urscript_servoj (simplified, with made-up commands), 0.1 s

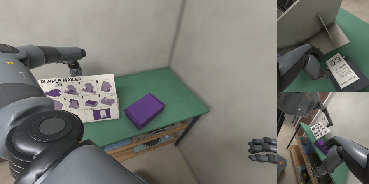R joints -11 71 24 124 133 -84 -59, 378 -263 247, -2 34 -94, 0 94 34, 85, tips 17 -4 124, 28 98 125, 6 97 125, -17 97 121. L joints 63 102 -92 71 121 -78 -154, 382 707 133, 28 33 -90, 57 69 44, 46, tips 17 -16 124, 26 -78 125, 6 -78 125, -13 -40 67. Torso joints 711. Base. Head 32 45. Camera 119 43 618, 60 37 -71, 53 -85 0
right: servoj([-0.1920, 1.2351, 0.4267, 2.1717, 2.3129, -1.4597, -1.0217])
right: rq_move(29)
right: set_thumb([0.017, -0.004, 0.124])
right: set_index([0.028, 0.098, 0.125])
right: set_middle([0.006, 0.097, 0.125])
right: set_ring([-0.017, 0.097, 0.121])
left: servoj([1.1073, 1.7735, -1.6008, 1.2389, 2.1040, -1.3618, -2.6891])
left: rq_move(133)
left: set_thumb([0.017, -0.016, 0.124])
left: set_index([0.026, -0.078, 0.125])
left: set_middle([0.006, -0.078, 0.125])
left: set_ring([-0.013, -0.040, 0.067])
set_torso([0.711])
set_base([0.000, 0.000, 0.0000])
set_head([0.5562, 0.7862])

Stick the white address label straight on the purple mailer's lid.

right: set_thumb([0.016, -0.004, 0.124])
right: set_index([0.028, 0.097, 0.125])
left: servoj([1.1076, 1.7773, -1.6009, 1.2472, 2.1027, -1.3604, -2.6851])
left: set_ring([-0.013, -0.040, 0.066])
set_base([0.000, 0.000, -0.0002])
